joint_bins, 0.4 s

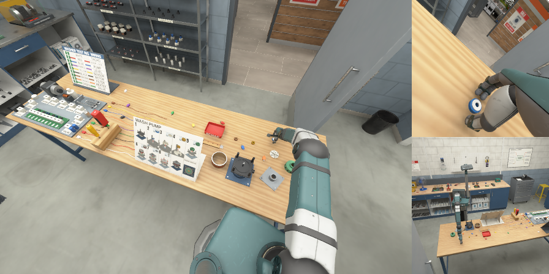R joints -12 83 56 4 0, 760 161 14, 0 0 -100, 98 20 0, 44, tips 15 17 124, 24 76 125, 7 75 125. Torso joints 825. Base. Head 35 56. Camera -2 214 915, 46 32 -83, 57 -82 0

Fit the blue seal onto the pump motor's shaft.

128 128 128 128 128 83 128 131 128 128 124 128 128 124 128 128 128 128 128 128 128
